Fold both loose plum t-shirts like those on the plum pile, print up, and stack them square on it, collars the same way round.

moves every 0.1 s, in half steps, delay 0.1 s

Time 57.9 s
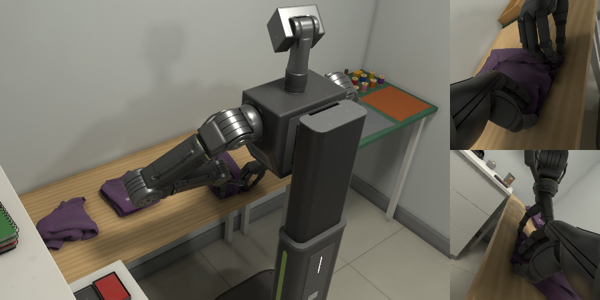C536 R535794591462591481418458460016t512525604i518554605m503554606r489554602l476556592e627732643 L511795579499600500493500400019t513477604i518445605m504445605r489444602l477442592e451731511

Li500499500
hold
L501502497
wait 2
Lt500494499i500502500m500501500r500505500l500505500
L500502500t502481494i500509498m500504499
L501502502t504468486i499517494m500508497r500505500l500505500
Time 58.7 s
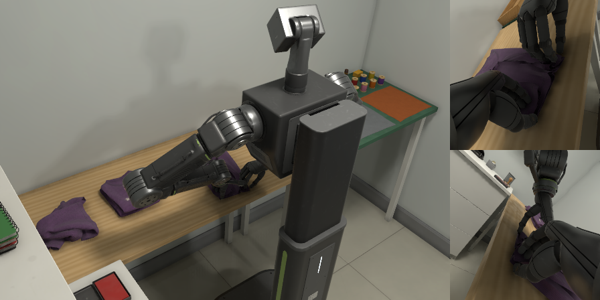C536 R535794591462591481418458460016t512525604i518554605m503554606r489554602l476556592e627732643 L511795579499600500493500400017t513475604i518445605m504445605r489446602l477445592e451732511

Lt505465479i499521491m500511496r500503500l500503500
L502502504t504475483i499517492m500510496r500503500l500503500
Lt504476484i500518492r500503500l500503500
L502502504i499519492m501506498r500503500l500503500
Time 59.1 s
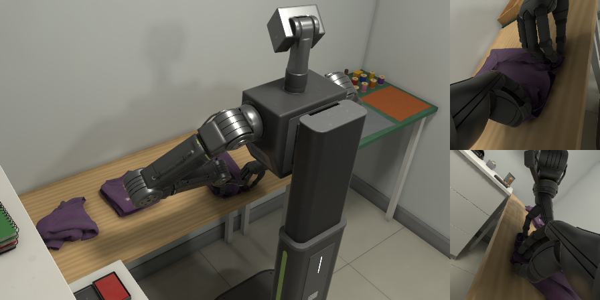C536 R535794591462591481418458460016t512525604i518554605m503554606r489554602l476556592e627732643 L511796580499600500493500400000t514456598i519452604m503453602r489451602l477449592e451732512

L501502502t504479486m501507498r500503500l500503500
L501502502t505478485i500519491m501508498r500503500l500503500
L501504502t505477484i499519490m500509497r500504500l500503500
L501502502t505480486i498517491l500503500
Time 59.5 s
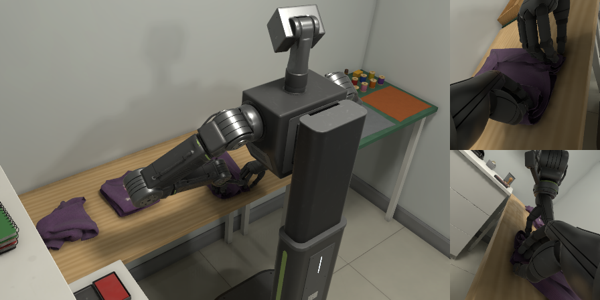C536 R535794591462591481418458460016t512525604i518554605m503554606r489554602l476556592e627732643 L511796580500600500493500400000t512453597i518455603m504455603r489454602l477453592e451732512

L501502502i498517491r500503500
L501500497t501512508i500498503m500501503r500505500l500505500
Lt501511508i500498503m500501502r500506500l500505500
Lt501510507i500499502m500502502
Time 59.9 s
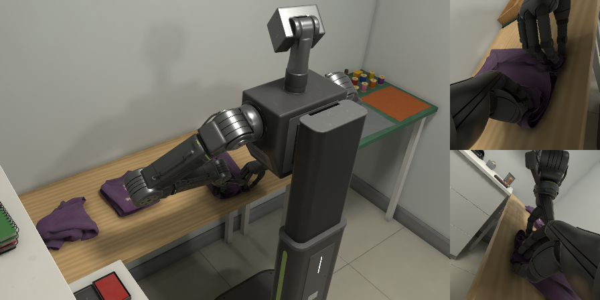C536 R535794591462591481418458460016t512525604i518554605m503554606r489554602l476556592e627732643 L511796581500600500493500400000t511454599i518456604m503456604r489458603l476457592e451732512

Lt501505504i499504500m501505500
Lt501504503i499505499
Li499506499m501505500
Lt502494498i499507498m500504498
